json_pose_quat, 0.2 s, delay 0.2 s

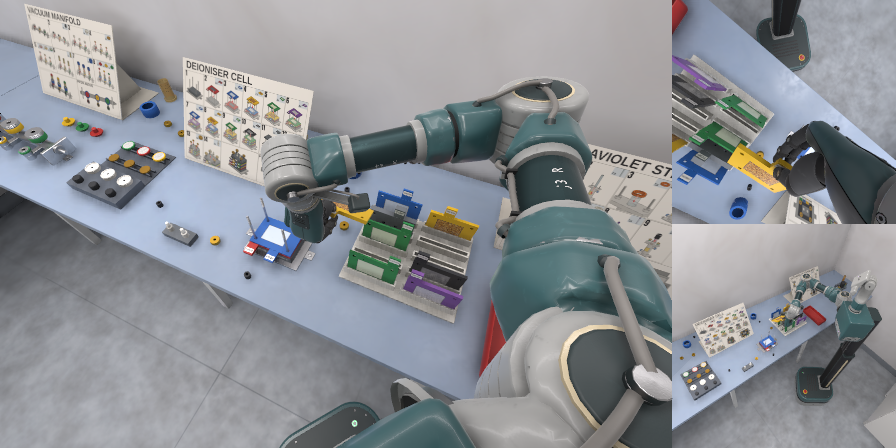R 456 -195 217, 49 -62 -61, -38 47 -79, 1, tips 16 37 124, 24 54 125, 6 53 125, -10 43 56, -22 42 51. Base. Head -27 55. Camera 118 -37 717, 51 -26 -82, -45 -89 0
{"arm": {"position": [0.456, -0.195, 0.217], "rotation": [0.145, -0.295, 0.846, -0.419], "gripper": 0.001, "thumb": [0.016, 0.037, 0.124], "index": [0.024, 0.054, 0.125], "middle": [0.006, 0.053, 0.125], "ring": [-0.010, 0.043, 0.056], "little": [-0.022, 0.042, 0.051]}, "base": [0.000, 0.000, 0.000], "head": [-0.468, 0.961]}

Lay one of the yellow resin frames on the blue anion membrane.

{"arm": {"position": [0.497, -0.120, 0.205], "rotation": [0.191, -0.271, 0.771, -0.544], "gripper": 0.000, "thumb": [0.020, 0.075, 0.103], "index": [0.019, 0.033, 0.115], "middle": [0.005, 0.037, 0.114], "ring": [-0.010, 0.042, 0.057]}}
